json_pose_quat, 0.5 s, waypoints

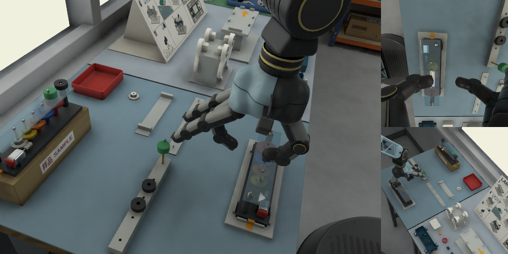R 569 161 92, 4 1 -100, 100 -6 4, 43, tips 0 -34 158, 30 125 157, 0 32 160, -30 125 157. Camera 595 589 502, 15 -74 -66, -96 -26 8
{"arm": {"position": [0.569, 0.161, 0.092], "rotation": [0.012, 0.727, 0.686, 0.016], "gripper": 0.043, "thumb": [0.000, -0.034, 0.158], "index": [0.030, 0.125, 0.157], "middle": [0.000, 0.032, 0.160], "ring": [-0.030, 0.125, 0.157]}}

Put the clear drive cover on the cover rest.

{"arm": {"position": [0.536, 0.145, 0.086], "rotation": [0.007, 0.728, 0.686, 0.009], "gripper": 0.044, "thumb": [0.000, -0.035, 0.158], "ring": [-0.030, 0.124, 0.158]}}
